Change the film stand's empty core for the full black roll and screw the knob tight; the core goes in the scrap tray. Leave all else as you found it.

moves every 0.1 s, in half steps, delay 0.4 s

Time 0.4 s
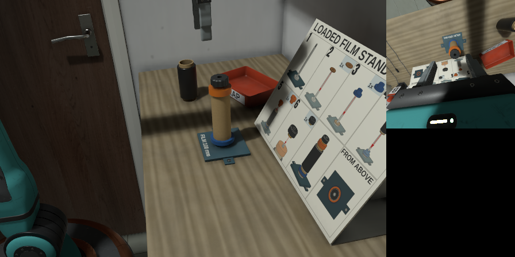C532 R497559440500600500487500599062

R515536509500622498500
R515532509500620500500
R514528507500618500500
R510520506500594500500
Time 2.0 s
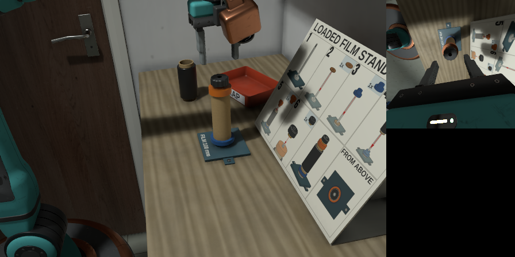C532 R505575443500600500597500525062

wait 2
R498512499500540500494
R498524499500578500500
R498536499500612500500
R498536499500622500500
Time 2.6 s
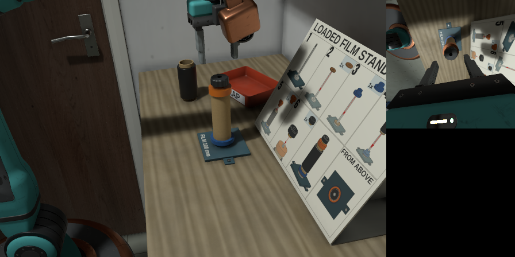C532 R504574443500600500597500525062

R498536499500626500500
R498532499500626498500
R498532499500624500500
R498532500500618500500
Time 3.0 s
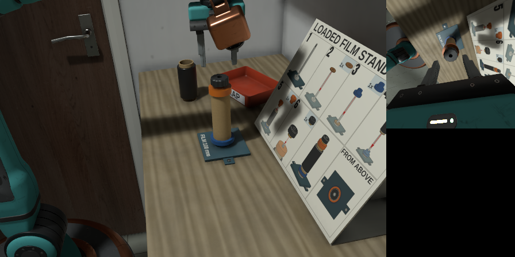C532 R504578443500600500600500491056

R498530500500586500500
R498526500500550500500
hold
R498506499500506500466
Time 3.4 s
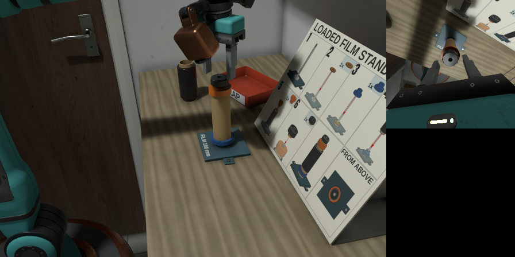C532 R504584443500600500569500428056

hold
hold
R498498499
hold
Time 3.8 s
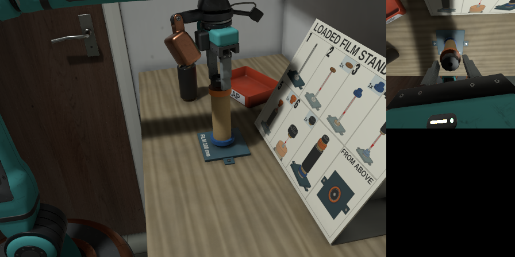C532 R504588443500600500537500407056

hold
R498498499500454500500
R498498499500408500500
R498498499500370500500
R498498499500358500500
R498498499500356500500
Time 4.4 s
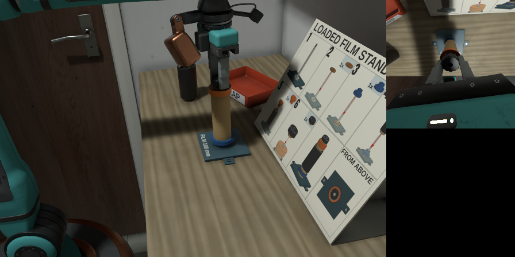C532 R504589443500600500536500407038

R498498499500356500500
R498498499500356500500
R498498499500356500500
R496498499500356500500
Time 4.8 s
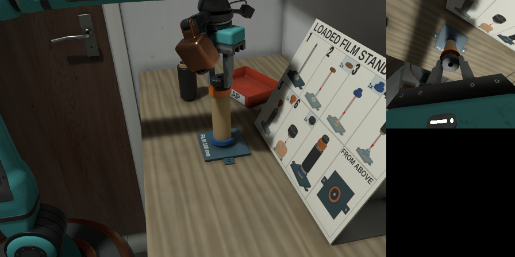C532 R504589443500600500582500443038

R496498499500356498500
R496498499500356498500
R496498499500358500500
R496498499500358500500
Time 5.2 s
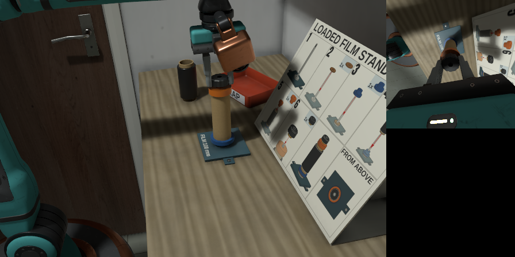C532 R504589443500600500598500522038

R496498499500358498500
R496498499500356498500
R496498499500356500500
R496498499500356500500
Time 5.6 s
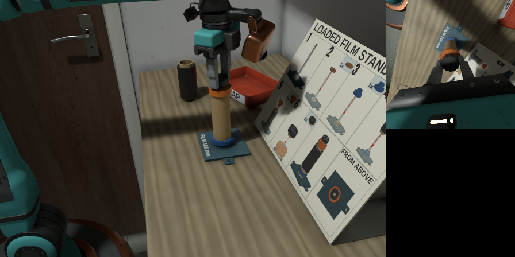C532 R505588443500600500550500587038

R496498499500356500500
R495498497500356500500
R495498497500356500500
R495498497500358500500
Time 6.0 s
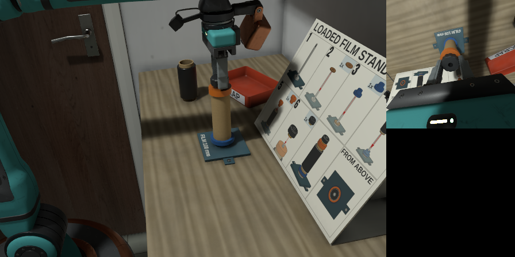C532 R505588443500600500471500596038

R495498497500358500500
R495498497500358500500
R495498497500356500500
R497498497500356500500
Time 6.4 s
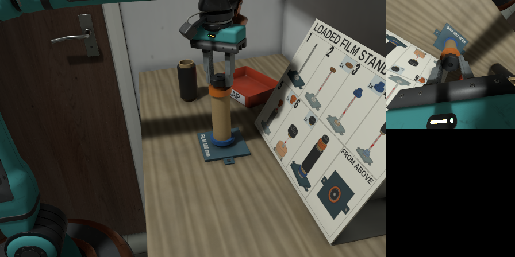C532 R505588444500600500410500543038

R497498497500356500500
R497498497500356500500
R498498499500364498500
R498498499500402498500
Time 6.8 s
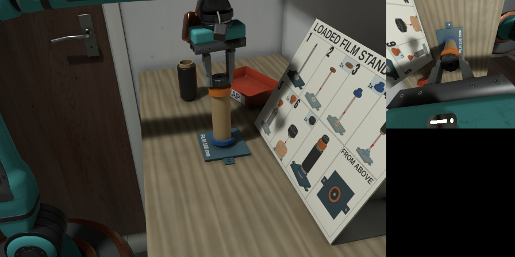C532 R504588444500600500407500464038

hold
R498498499500482500500
hold
hold
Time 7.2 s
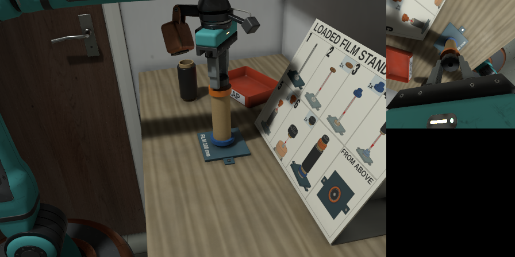C532 R504588443500600500463500407038

hold
R498498499500500500510
hold
hold
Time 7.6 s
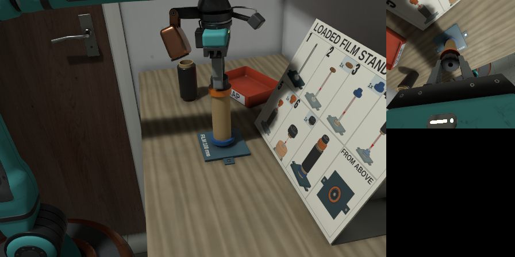C532 R504588443500600500485500401038

hold
R498498500500524498500
R498498500500568498500
R498498500500610500500
R498498499500634500500
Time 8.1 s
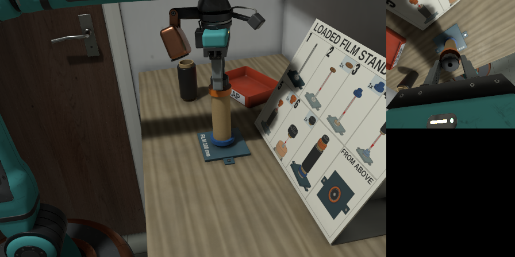C532 R504588443500600500485500401048

R498498499500642500500
R498498499500644500500
R498498500502644500500
R498498500502642500500
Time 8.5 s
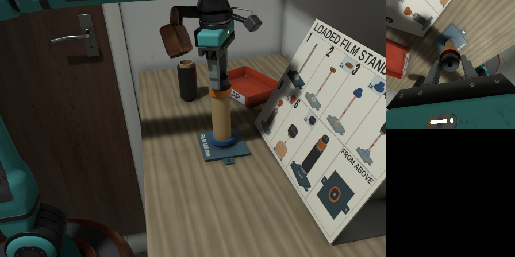C532 R504588443501600500457500410048

R498498500502642500500
R498498500500642500500
R498498500500644500500
R498498500500644498500
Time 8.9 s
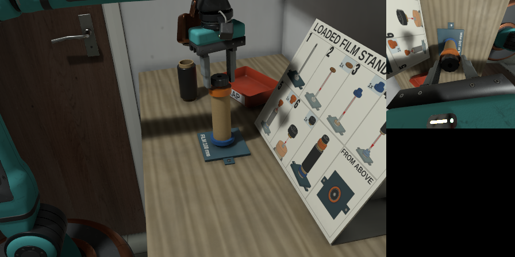C532 R504588443500600500405500470048

R498498499500644498500
R498498499500642498500
R498498500500642500500
R498498500500642500500
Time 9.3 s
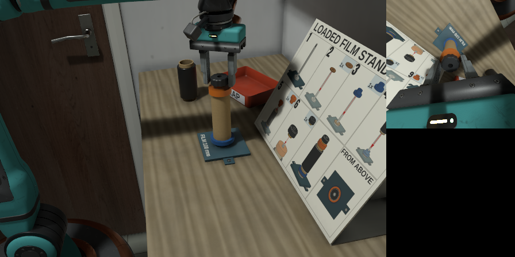C532 R504588443500600500413500549048

R498498500500644500500
R498498500500644498500
R498498500500644498500
R498498500500644500500
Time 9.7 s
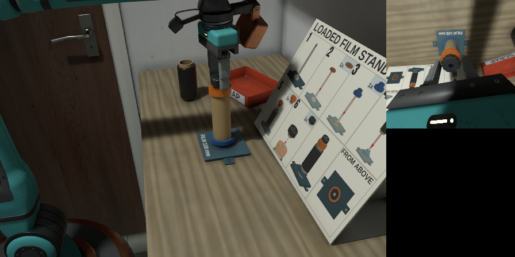C532 R504588443500600500476500597048

R498498500500642500500
R498498500500642500500
R498498500500642500500
R498498499500644500500
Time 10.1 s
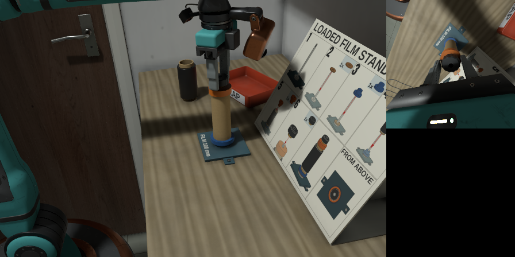C532 R504589443500600500555500583048

R498498499500644500500
R498498499500644500500
R498498500500642500500
R498498500500642500500
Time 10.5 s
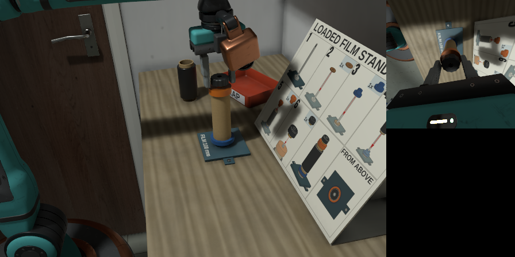C532 R504589443500600500599500516048

R498500500500618500500
R498498500502576500500
hold
hold
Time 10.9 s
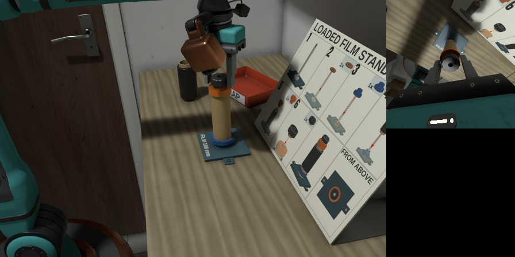C532 R504589443500600500579499439048

R498498500500500500474
hold
hold
R498498499500500500500
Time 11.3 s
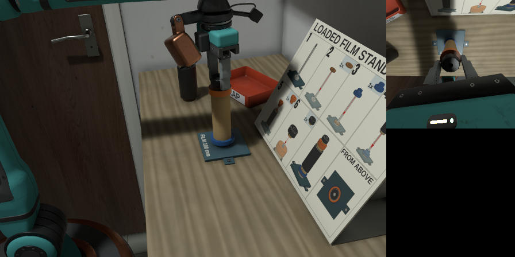C532 R504589443501600500537500407048

hold
hold
hold
hold
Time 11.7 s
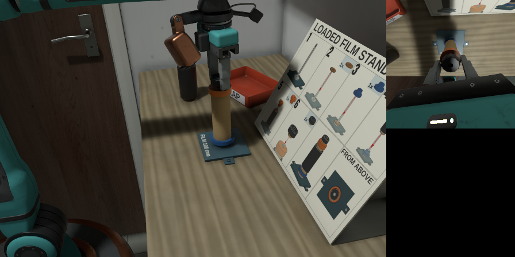C532 R504589443501600500537500407044

R498498500500454500500
R498498499500408500500
R498498499500372500500
R498498499498362500500
R498498499498358500500
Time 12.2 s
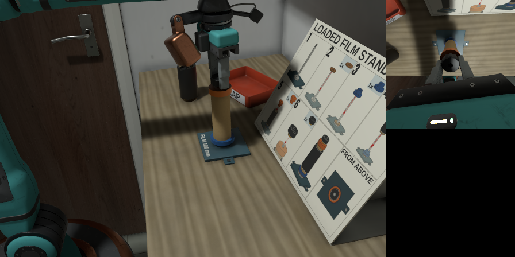C532 R504589443501600500537500407038

R498498500498356500500
R498498500500356500500
R498498500500356498500
R498498499500358498500
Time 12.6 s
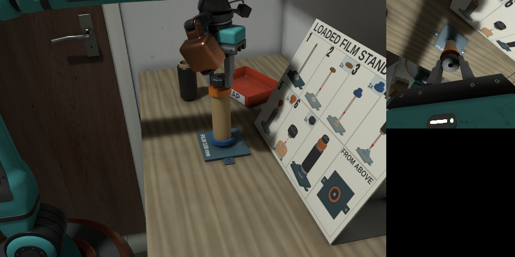C532 R504589443500600500588500452038

R498498499500358498500
R498498499500358498500
R498498500500356498500
R498498500500356498500
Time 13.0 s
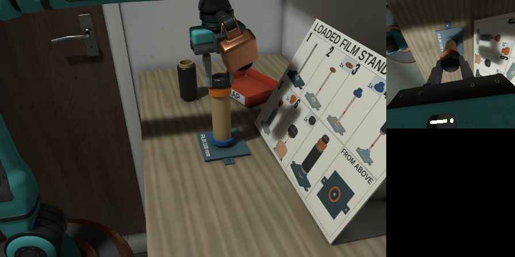C532 R504589443500600500595500532038

R498498500500356498500
R498498499500356498500
R498498499500356498500
R498498499500356498500
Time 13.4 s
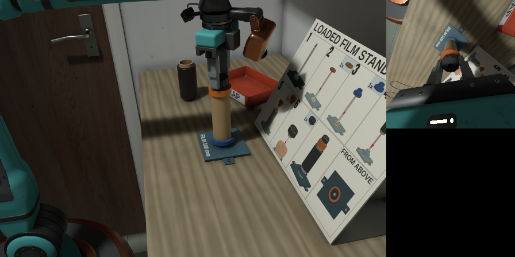C532 R505589443500600500541500591038

R498498499500358500500
R498498499500358500500
R498498499500358500500
R498498499500356500500
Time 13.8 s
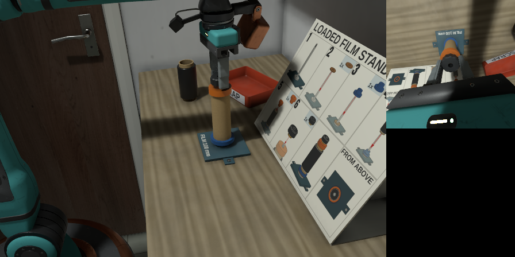C532 R505588443500600500461500592038

R498498499500356500500
R498498499500356500500
R498498499500356500500
R498498499500356500500
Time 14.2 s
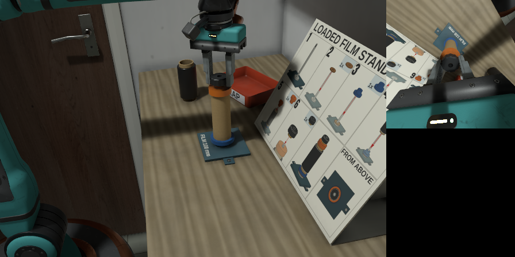C532 R504588444500600500406500534038

R498498499500358500500
R498498499500358500500
R498498499500364500500
R498498499500402500500
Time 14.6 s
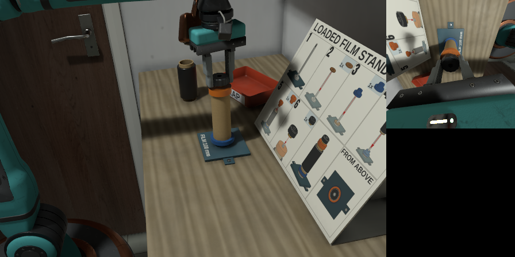C532 R504588444500600500411500454038

R498498499500446500500
hold
hold
hold
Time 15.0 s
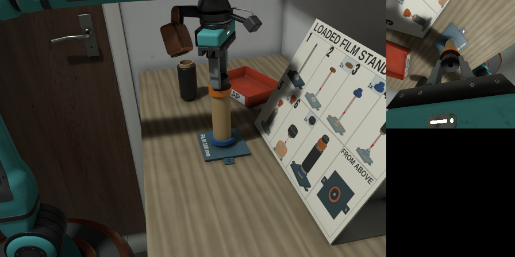C532 R504588443500600500471500404038

hold
R498498499500500500510
hold
hold
R498498500
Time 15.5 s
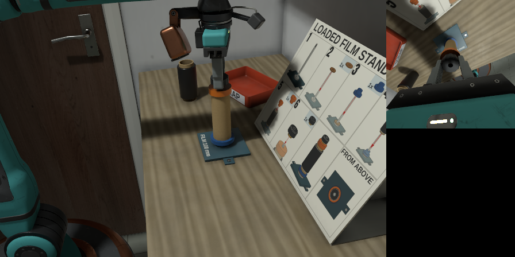C532 R504588443500600500485500401038

R498498500500524500500
R498498500500568500500
R498498500500610500500
R498498500500634500500
R498498500500642500500
